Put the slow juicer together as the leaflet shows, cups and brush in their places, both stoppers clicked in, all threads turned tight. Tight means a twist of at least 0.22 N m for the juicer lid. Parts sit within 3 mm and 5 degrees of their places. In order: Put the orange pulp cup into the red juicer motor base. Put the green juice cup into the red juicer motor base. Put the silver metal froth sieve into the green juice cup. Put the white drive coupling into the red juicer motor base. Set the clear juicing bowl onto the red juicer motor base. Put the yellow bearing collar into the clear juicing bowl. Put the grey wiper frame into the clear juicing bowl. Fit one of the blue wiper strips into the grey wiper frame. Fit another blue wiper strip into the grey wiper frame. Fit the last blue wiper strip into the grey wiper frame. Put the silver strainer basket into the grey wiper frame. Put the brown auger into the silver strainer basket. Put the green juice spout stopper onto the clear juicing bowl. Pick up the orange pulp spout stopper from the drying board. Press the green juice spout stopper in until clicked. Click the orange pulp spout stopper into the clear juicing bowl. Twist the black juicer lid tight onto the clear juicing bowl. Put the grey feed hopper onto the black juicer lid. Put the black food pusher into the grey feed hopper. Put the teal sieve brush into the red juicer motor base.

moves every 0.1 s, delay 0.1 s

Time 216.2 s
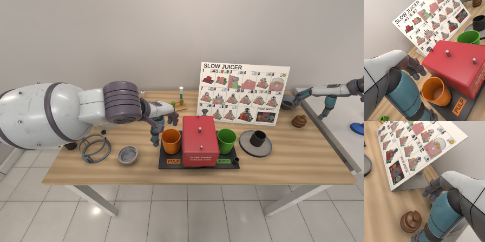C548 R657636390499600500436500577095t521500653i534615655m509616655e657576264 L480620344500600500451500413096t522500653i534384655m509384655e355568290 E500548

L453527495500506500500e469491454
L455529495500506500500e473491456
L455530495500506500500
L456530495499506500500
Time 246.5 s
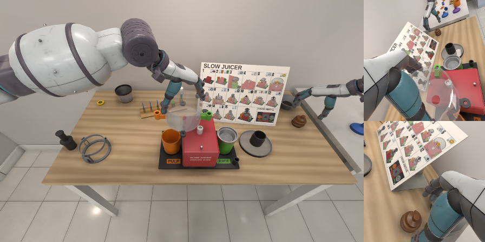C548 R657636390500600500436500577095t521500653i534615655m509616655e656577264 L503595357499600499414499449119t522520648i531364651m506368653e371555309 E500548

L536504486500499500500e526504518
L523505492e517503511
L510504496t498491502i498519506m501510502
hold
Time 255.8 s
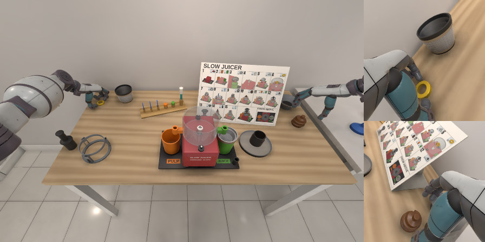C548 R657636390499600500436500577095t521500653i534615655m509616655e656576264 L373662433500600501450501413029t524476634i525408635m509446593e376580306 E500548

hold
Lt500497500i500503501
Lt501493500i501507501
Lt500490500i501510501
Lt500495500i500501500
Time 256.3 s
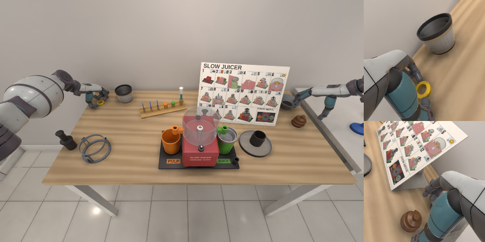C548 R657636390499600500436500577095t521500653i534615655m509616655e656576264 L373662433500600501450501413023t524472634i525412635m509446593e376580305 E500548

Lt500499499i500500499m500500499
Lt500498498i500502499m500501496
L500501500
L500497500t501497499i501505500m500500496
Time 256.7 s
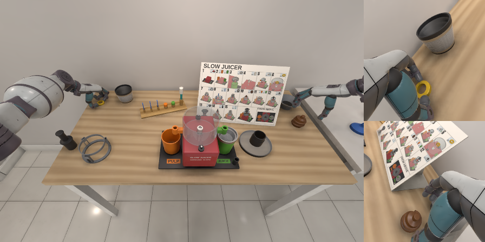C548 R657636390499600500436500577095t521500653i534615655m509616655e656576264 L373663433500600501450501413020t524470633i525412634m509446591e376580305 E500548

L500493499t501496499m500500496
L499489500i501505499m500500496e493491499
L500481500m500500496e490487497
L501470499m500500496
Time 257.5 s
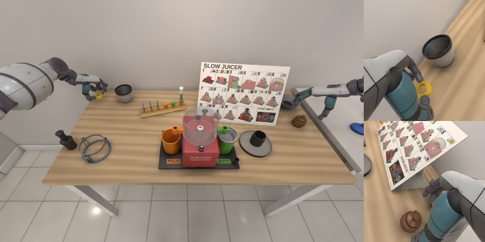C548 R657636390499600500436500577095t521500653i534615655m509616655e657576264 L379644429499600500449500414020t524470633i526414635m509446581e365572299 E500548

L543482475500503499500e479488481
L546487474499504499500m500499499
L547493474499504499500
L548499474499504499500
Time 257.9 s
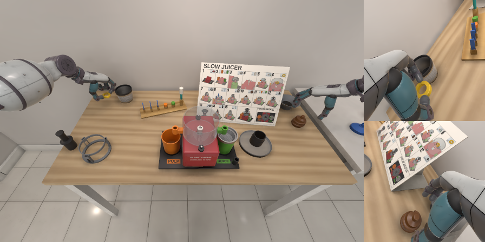C548 R657636390499600500436500577095t521500653i534615655m509616655e657576264 L398637419499600500445500417020t524470633i526414635m509445579e356567291 E500548

L547500474500503499500e493498492
L547499473500504499500e494496494
L547500473500504499500
L547502473499504499500
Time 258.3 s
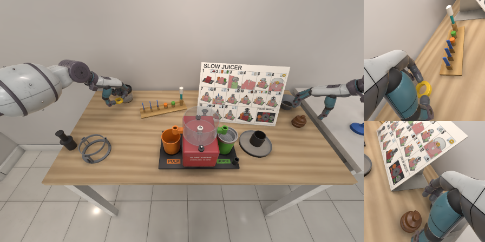C548 R657636390499600500436500577095t521500653i534615655m509616655e656576264 L418637407499600501440500420020t524470633i526414635m509445579e353565287 E500548

L547504473499504500500
L547505474499503500500
L547506474499503499500e505503505
L547508474500504499500e506504506
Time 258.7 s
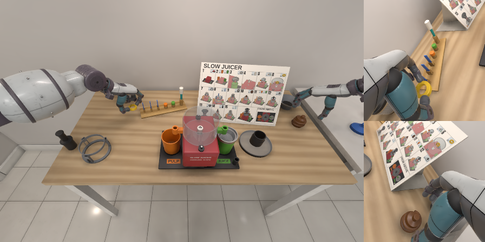C548 R657636390499600500436500577095t521500653i534615655m509616655e657576264 L438639396499600500437499423020t524470633i526414635m509445579e353567287 E500548

L546510474500504500500e507506507
L546513473499504500500
L546512475500503499500
L546513475500503499500
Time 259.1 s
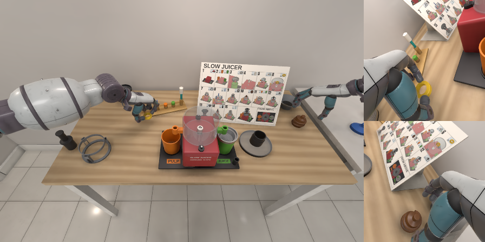C548 R657636390499600500436500577095t521500653i534615655m509616655e657576264 L458643385499600500432499426020t524470633i526414635m509445579e356570291 E500548

L542513477500503499500
L533514481500503500500e512511509
L522517487e510509506
L510520494e507509502
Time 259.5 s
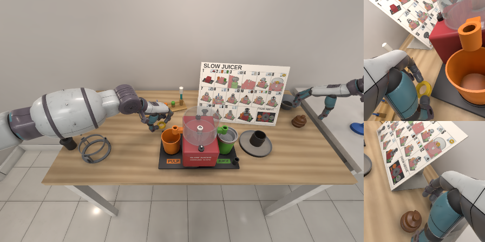C548 R657636390499600500436500577095t521500653i534615655m509616655e656576264 L474649375500600500430500429020t524470633i526414635m509445579e362576294 E500548

L503517499
hold
L499501500
Lt501496499
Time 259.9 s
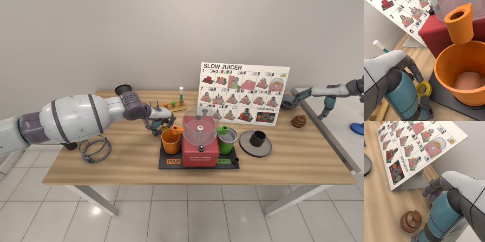C548 R657636390499600500436500577095t521500653i534615655m509616655e657577264 L476655375500600500429500429020t524470633i526414635m509445579e364579295 E500548

hold
L500503500
L499507499501500499500
L499510499
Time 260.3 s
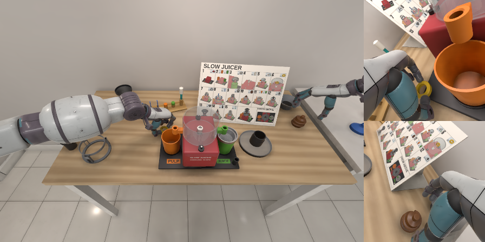C548 R657636390499600500436500577095t521500653i534615655m509616655e656577264 L476656375500600500429500429020t525470633i526414635m509445579e364579295 E500548

L499511499501500500500
L500509499501500500500
L500505500
hold
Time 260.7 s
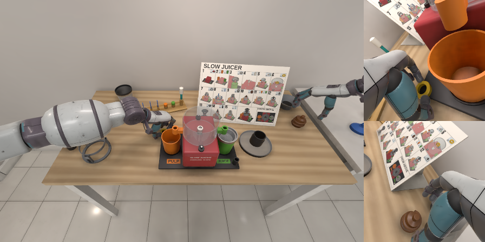C548 R657636390499600500436500577095t521500653i534615655m509616655e656577264 L476660374501600501429501429020t525470633i526414635m509445579e364582294 E500548

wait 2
Lt500498499i500502499
Lt500501500i500501500
Li500499500
Lt500501500
Lt500501500i500499500
Lt500502500i500498500
Lt500506501i499495500m500500501
Lt500505500i499494501m500501506
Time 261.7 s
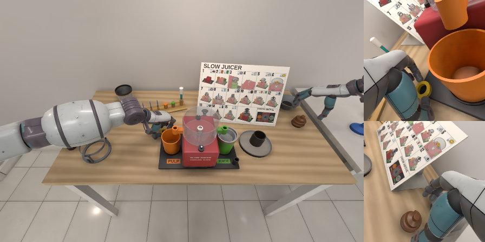C548 R657636390499600500436500577095t521500653i534615655m509616655e656577264 L476660374501600502429502429024t524473633i525412635m509445579e364582293 E500548

Lt500503500m500500507
Li500499500m500500507
L500497500m500500507
L500491500m500501506
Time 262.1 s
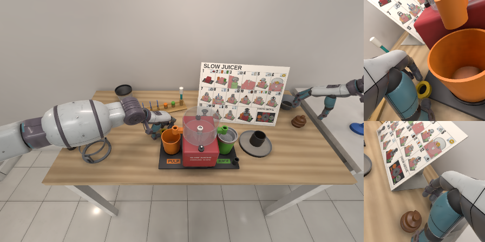C548 R657636390499600500436500577095t521500653i534615655m509616655e656577264 L476660374501600501429501429030t524477633i525407635m509445587e364582293 E500548

L500483500m500500505
L500477500
L500477500m500500501
L500482500
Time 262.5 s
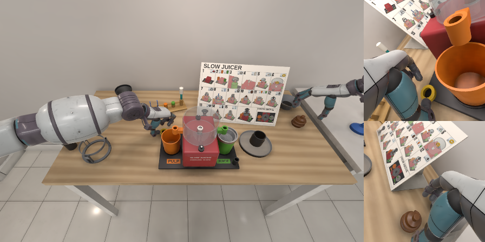C548 R657636390499600500436500577095t521500653i534615655m509616655e656577264 L476652375501600502430502429030t524477633i525407635m509445593e363580294 E500548

L500490500
L500495500
hold
hold
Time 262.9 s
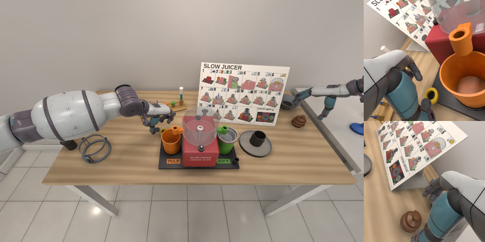C548 R657636390499600500436500577095t521500653i534615655m509616655e656577264 L476648374501600502429502429030t524477633i525407635m509446593e362577294 E500548

hold
Lt500500501i499499502
Lt500505509i498492511
Lt501518518i497478518
Lt500530517i498471515
Lt500529509i499477506
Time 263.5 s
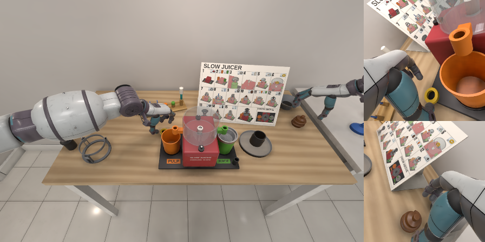C548 R657636390499600500436500577095t521500653i534615655m509616655e656577264 L476648374501600502429502429050t525488648i522390651m509446593e362577294 E500548

Lt497519501
Lt497508499i501495499
hold
Lt499501500
Lt500499500i500501500
L501501500t500496501i500504501
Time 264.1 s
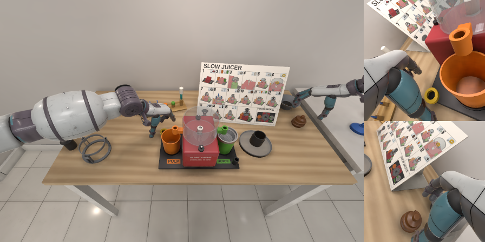C548 R657636390499600500436500577095t521500653i534615655m509616655e656577264 L476648374501600502429502429085t522513652i522371653m509446593e362577294 E500548

L501503500t500492501i500507501
L500504500499500500500t499490501i499509501e501498503
L500504500t499489501i499510501
L500506500t500491500i500510500
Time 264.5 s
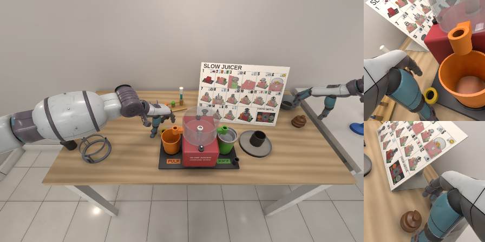C548 R657636390499600500436500577095t521500653i534615655m509616655e657576264 L476649374501600501429501429075t521507653i522379654m509446593e362577294 E500548

L501509499499501501500i500510500
L500514499i500510500
L500516500500500500500t500499498i500510500
L500512500t500496500i500511500
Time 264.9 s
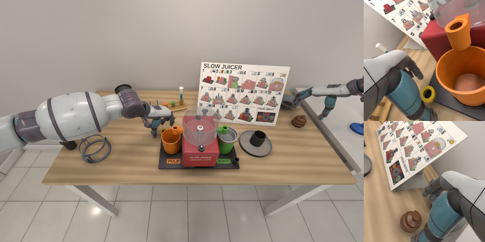C548 R657636390499600500436500577095t521500653i534615655m509616655e657576264 L476652374500600500429500430058t522497654i521392654m509446593e363578295 E500548

Lt500492500i500505500
Lt500490500i500505500
Lt500489500i500504500
Lt500495500i500501500
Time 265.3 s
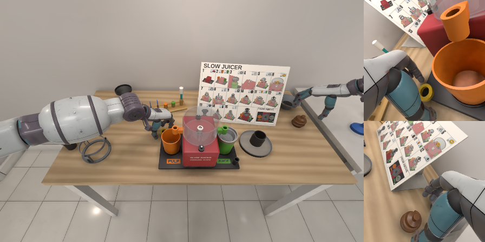C548 R657636390499600500436500577095t521500653i534615655m509616655e657576264 L476655374500600500429500430047t522490653i521401655m509446593e364580294 E500548

Lt500496500i500506500m500500499
Lt500490499i501513498m500500496
Lt500498500i500501500m500500501
Lt500497500i500498500m500500502
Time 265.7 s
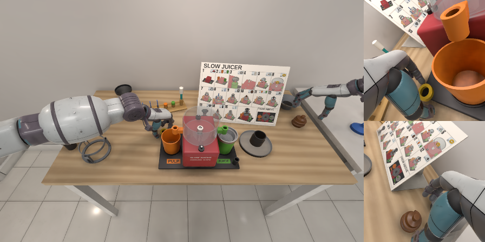C548 R657636390499600500436500577095t521500653i534615655m509616655e657576264 L476655374500600500429500430034t522482653i522409654m509446591e364580294 E500548

Lt500497500i500499501
Lt500492500i501506500
Lt500490500i501510500
Lt500489500i501509500
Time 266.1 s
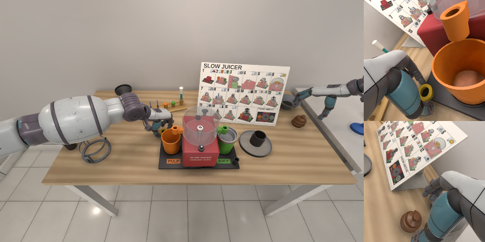C548 R657636390499600500436500577095t521500653i534615655m509616655e657576264 L476655374500600500429500430028t522476653i522410655m509446593e364580294 E500548

Lt500499500i500502500
Lt500497499i500505499m500500497
Li501506498m500501496
L500499500t501491498i502510498
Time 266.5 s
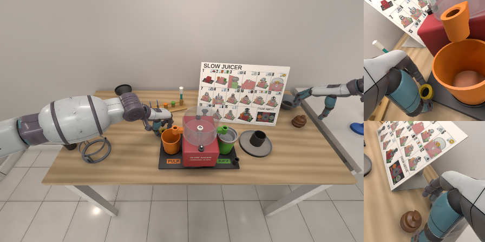C548 R657636390499600500436500577095t521500653i534615655m509616655e657576264 L476655374500600500429500430022t521472653i522413655m509446592e364580294 E500548

L500490500t501490498i502510498m500500496
L500477500i501511498m500500496
L500462500t500493499i500507499m500500496e495481503
L500453500t500496500i500504500m500500496e494477504
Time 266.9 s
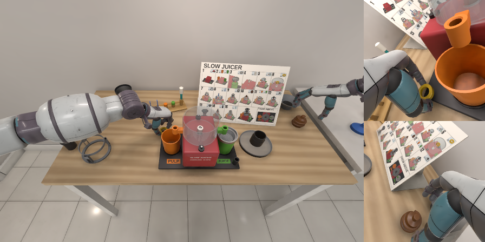C548 R657636390499600500436500577095t521500653i534615655m509616655e657576263 L476651374500600500429500429020t522471653i523415654m509446587e363578294 E500548

L500449500i501505499m500500496e495476504
L501449499m500499497
L504447498t501493499i501506499
L509450495499502500500t501492499i500507499m500499498
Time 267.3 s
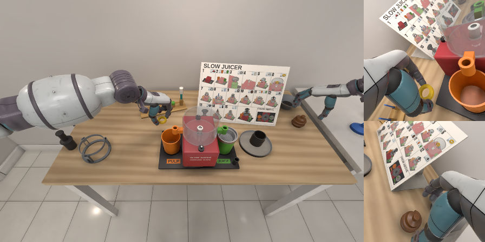C548 R657636390499600500436500577095t521500653i534615655m509616655e656576264 L476630374500600501429501430021t521472653i523415655m509446582e360568296 E500548

L519454490499504500500t501491498m500499498e507480513
L527459486499505500500t501490498i501509498m500499498
L533463483500506501500t501492498
L536466481500506501500t501496499i501505499
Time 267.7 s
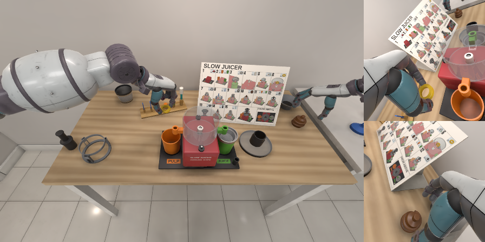C548 R657636390499600500436500577095t521500653i534615655m509616655e657576264 L483610370500600500426500433021t521471653i522415655m509444580e362561300 E500548

L539471479500507500500m500500501
L541479478499508500500m500501502e523491522
L544488476499508500500e527493523
L543495477500508500500i500504499m500500502e528498521
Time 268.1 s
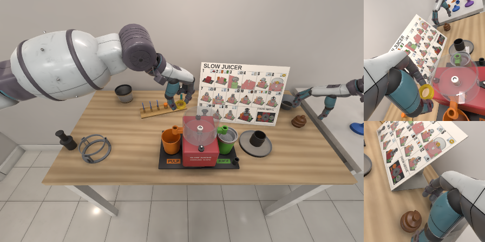C548 R657636390499600500436500577095t521500653i534615655m509616655e657576264 L500597361500600500419500441022t522472653i523415655m509445580e371556309 E500548

L537500480500507499500e525502517
L527505485500505499500
L514512492i500505499
L504515497
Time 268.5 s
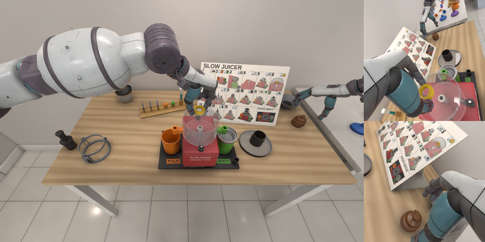C548 R657636390499600499436500577095t521500653i534615655m509616655e656576264 L516597352500600500414500449022t522472653i522414655m509445582e382556317 E500548

L500511499
hold
hold
L501501500
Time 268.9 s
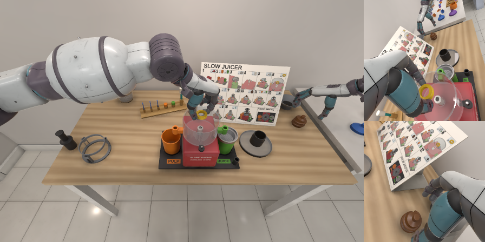C548 R657636390499600500436500577095t521500653i534615655m509616655e657576264 L517601352500600500414500450022t522472653i522415655m509445582e383559317 E500548

L501510500
L500519500
L500525500
L501526500
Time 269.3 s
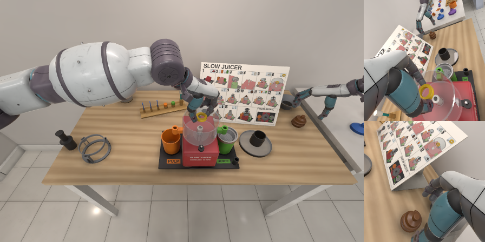C548 R657636390499600500436500577095t521500653i534615655m509616655e656576264 L517605352500600500414500450022t522472653i522415655m509445582e383562316 E500548

L501526499e500512497
L501523499501500499500e498510496
L501519500
L500516500
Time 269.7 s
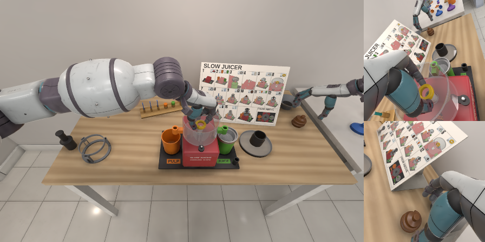C548 R657636390499600500436500577095t521500653i534615655m509616655e656576264 L518616351501600501414501450022t522472653i522415655m509445582e383567315 E500548

L500514500
L500513500
L500508500
hold
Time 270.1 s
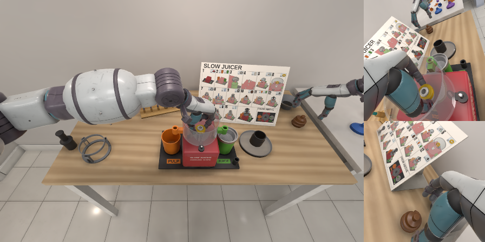C548 R657636390499600500436500577095t521500653i534615655m509616655e657576264 L518623351501600501414501450022t522472653i522415655m509445582e383571314 E500548

hold
hold
Lt500498500i500502500
Lt501500500i500501500
Lt500501500i500499500
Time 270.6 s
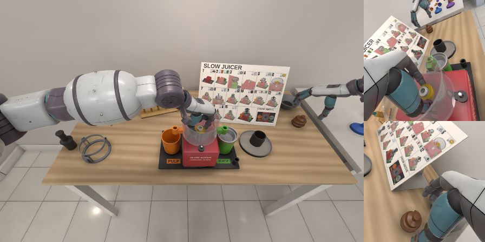C548 R657636390499600500436500577095t521500653i534615655m509616655e657576264 L518623351501600501414501450022t522472653i522414655m509445582e383571314 E500548

hold
Lt500501500i500499500
Lt500501500i500499500
Lt500503500i500498500
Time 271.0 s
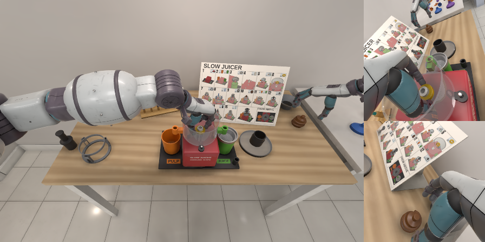C548 R657636390499600500436500577095t521500653i534615655m509616655e657576264 L518623351501600501414501450024t522473653i522413655m509445582e383571314 E500548

Lt500502500
Li500497500m500501505
Lm500500507
L500496500m500500507
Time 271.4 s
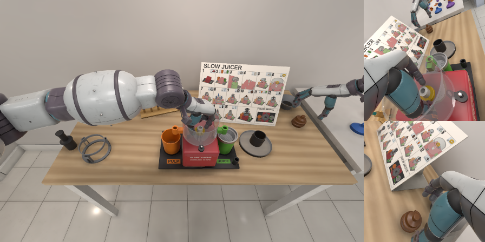C548 R657636390499600500436500577095t521500653i534615655m509616655e657576264 L518623351501600501414501450027t522475653i522410655m509445585e383571314 E500548

L500489500m500500505
L500479500m500501504
L500470500
L500464500e500478506
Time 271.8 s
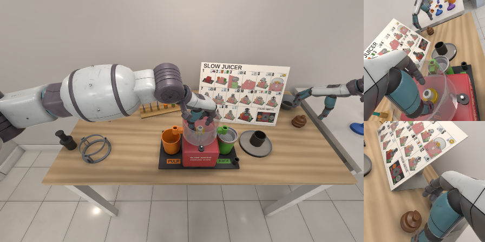C548 R657636390499600500436500577095t521500653i534615655m509616655e657576264 L518617351501600501414501450028t522475653i522409655m509446592e383569314 E500548

L500462500
L500468500
L500477500
L500486500
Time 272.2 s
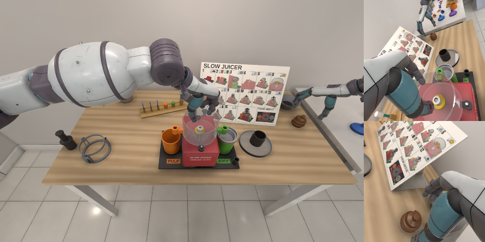C548 R657636390499600500436500577095t521500653i534615655m509616655e656576264 L518602351501600501414502450028t522475653i522409655m509446593e382561316 E500548

L500494500
hold
hold
Lt500501500i500498500m500500501
Lt499509502i501489502m499498512
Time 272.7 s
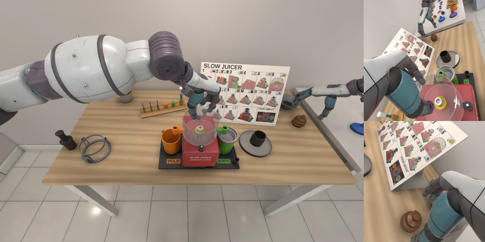C548 R657636390499600500436500577095t521500653i534615655m509616655e657576264 L518599351501600501414501450028t522475653i522409655m509446593e383559317 E500548

Lt499523502i504479502m498483541
Lt500532500i507472500m499447557
Lt501526498i508477498m501431546
Lt501517497i507484498m502449519
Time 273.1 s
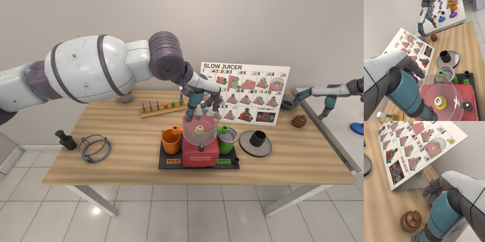C548 R657636390499600500436500577095t521500653i534615655m509616655e657576264 L518600351501600501414501450084t521503655i528383656m507414646e383559317 E500548

Li505491498m502473502
Lm501488499
hold
L497499500t499496501i500504501m500507500
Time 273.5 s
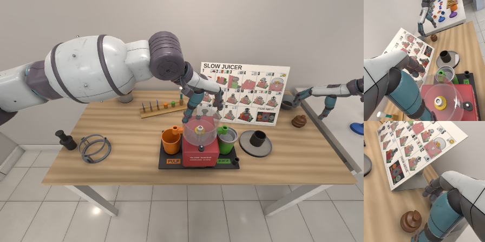C548 R657636390499600500436500577095t521500653i534615655m509616655e657576264 L518600351501600501414501450119t522514652i534371654m509372654e383559317 E500548

L490497499500498500500t499492501i500508501m500512500
L478495497499494500500t500490501i500510500m500512500
L463496495498491500500t500490500i500510499m500509500e469493479
L453497493498489501500t500490500i500510500m500509500
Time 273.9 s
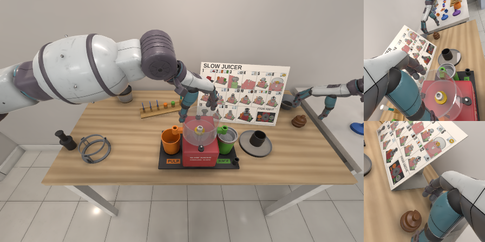C548 R657636390499600500436500577095t521500653i534615655m509616655e656576263 L511598350501600500417501445102t522504653i534381655m509383654e378558314 E500548

L448498492498487501500t500489500i500510500m500510500
L447499492498486500500t500489500i500510500m500511500
L447501493498486501500t500489500i500511500m500511500e462494462
L448504493498487501500t500489500i500511500m500511500e464492461
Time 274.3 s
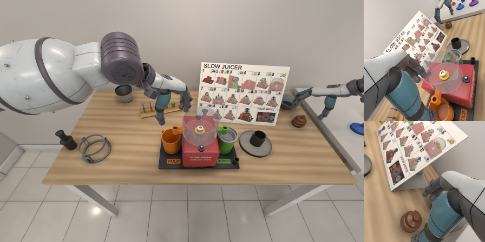C548 R657636390499600500436500577095t521500653i534615655m509616655e657576264 L489598347501600498429499430076t522491653i533394654m509396654e362557300 E500548

L449508493498487501500t500489500i500511500m500511500e467494460
L449514492497487501500t500490500i500511500m500511500e471497459
L450517493497488502500t500491500i500511500m500511500
L451521493498488502500t500491500i500511500m500505500
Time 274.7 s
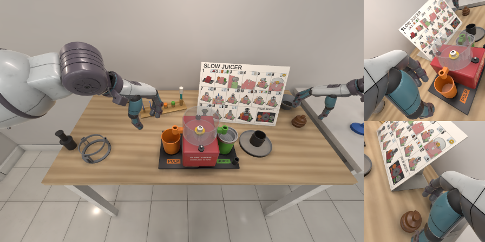C548 R657636390499600500436500577095t521500653i534615655m509616655e657576264 L467602344501600495444496417049t521478653i534408655m509410655e347554282 E500548

L452522493498488501500t500491500i500505500m500505500
L452522493498488501500t500501500i500501500m500501500
L452521493498488502500t500496499i500503499m500506499
L451521493498488502500t500499500i500502500m500501500
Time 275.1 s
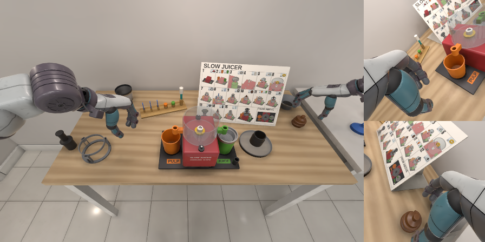C548 R657636390499600500436500577095t521500653i534615655m509616655e657576264 L446611341501600492460493409037t521472653i534415655m509416655e337554263 E500548

L452522493498488502500t500496500
L452522493498488502500t500497500m500501500
L452522493498488502500t501488498i499506499m500505498
L451521493499487502500t500499500i500499500m500499500
